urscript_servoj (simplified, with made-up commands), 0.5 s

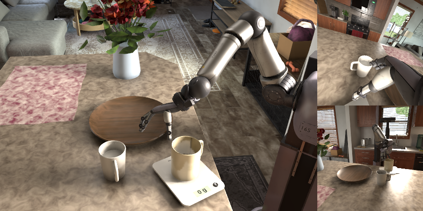R joints 168 24 -12 109 -93 -30 132, 535 -380 187, 51 9 -86, 30 -95 7, 81, tips 13 -10 103, 18 86 105, 4 89 105, -10 89 102. Torso joints 778. Camera 1137 114 789, -66 -53 -54, -63 78 1
servoj([2.9280, 0.4187, -0.2120, 1.8954, -1.6165, -0.5210, 2.3093])
rq_move(0)
set_thumb([0.013, -0.010, 0.103])
set_index([0.018, 0.086, 0.105])
set_middle([0.004, 0.089, 0.105])
set_ring([-0.010, 0.089, 0.102])
set_torso([0.778])

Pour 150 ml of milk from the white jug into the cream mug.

servoj([2.9554, 1.0667, -0.1983, 1.4735, -1.3557, -0.2669, 1.4540])
set_thumb([0.013, -0.011, 0.103])
set_index([0.018, 0.089, 0.104])
set_ring([-0.010, 0.090, 0.102])
